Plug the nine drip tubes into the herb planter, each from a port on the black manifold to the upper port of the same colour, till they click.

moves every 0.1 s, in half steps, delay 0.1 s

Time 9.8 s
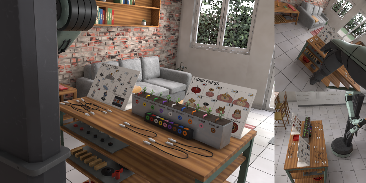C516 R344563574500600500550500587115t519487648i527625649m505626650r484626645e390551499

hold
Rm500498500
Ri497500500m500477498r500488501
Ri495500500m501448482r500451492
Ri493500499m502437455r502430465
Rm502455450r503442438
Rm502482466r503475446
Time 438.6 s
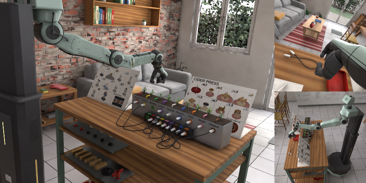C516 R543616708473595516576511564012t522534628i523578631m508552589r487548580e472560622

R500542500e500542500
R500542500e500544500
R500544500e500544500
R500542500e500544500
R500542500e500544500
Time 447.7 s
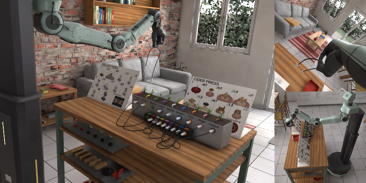C516 R539545707497600508551495586000t522548630i525563631m508554576r487552568e473533626

R500468500e499468499
R500466500e499466499
R499464499e500464500
R499468499e499468499
R500480500e497476500
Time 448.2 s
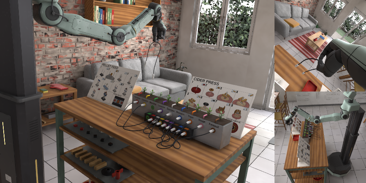C516 R539536707497600508551495586000t522548630i525563631m508554576r487552568e473523626

R500492500
hold
hold
hold
R500496500
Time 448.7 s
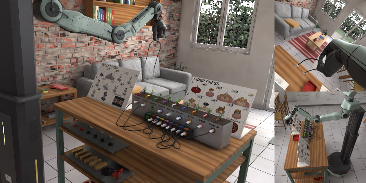C516 R539535707497600508551495586000t522548630i525563631m508554576r487552568e473522625

hold
R497494500
R497492500
R494482500499498501500
R490472499497496500500
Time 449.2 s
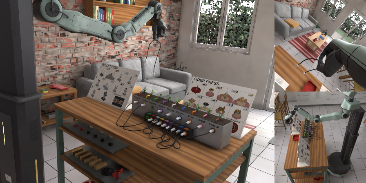C516 R539533707496600508550495586000t522548630i525563631m508554576r487552568e473521626

R479462496500494500500
R470456494501492501500
R460450490501488501500
R449448487504486501500
R436450483509484503500
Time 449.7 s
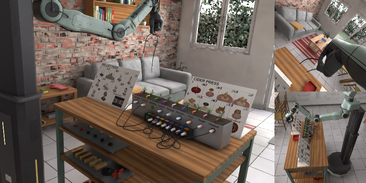C516 R529520705496599509542493590000t522548630i525563631m508554576r487552568e473520627

R426452479511484503500
R415462476513482501500
R406476477516480501500
R402490478516478501500
R399502478514478503500
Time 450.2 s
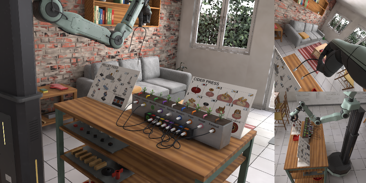C516 R505511699494597522526480594000t522548630i525563631m508554576r487552568e469533624

R399514481511478503500
R399524484510478501500
R401532488510478501500
R404542491507478501500
R406550491504480501500
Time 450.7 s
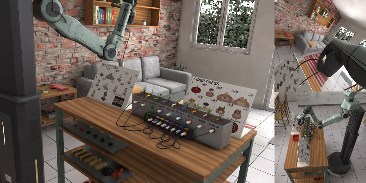C516 R478518694490595531507470595000t522548630i525563631m508554576r487552568e459551621

R411556492501480501500
R418564493499482501500
R422570495496484499500
R428576495493484499500
R433582494490484499500
